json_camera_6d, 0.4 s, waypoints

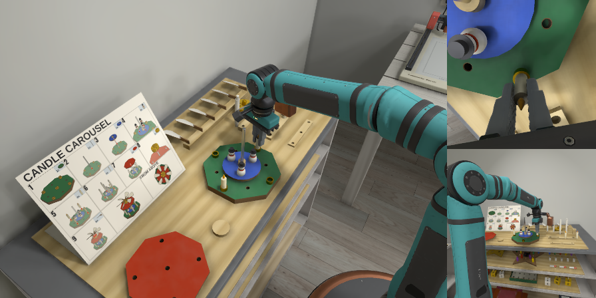R 115 -29 1118, 0 72 70, -66 -53 54, 14. Base. Camera 834, 0 -72 -70
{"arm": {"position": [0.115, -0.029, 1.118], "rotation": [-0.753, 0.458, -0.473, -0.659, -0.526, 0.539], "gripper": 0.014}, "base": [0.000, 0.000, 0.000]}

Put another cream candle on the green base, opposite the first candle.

{"arm": {"position": [0.115, -0.023, 1.123], "rotation": [-0.754, 0.462, -0.466, -0.656, -0.526, 0.541], "gripper": 0.000}, "base": [0.000, 0.000, 0.000]}
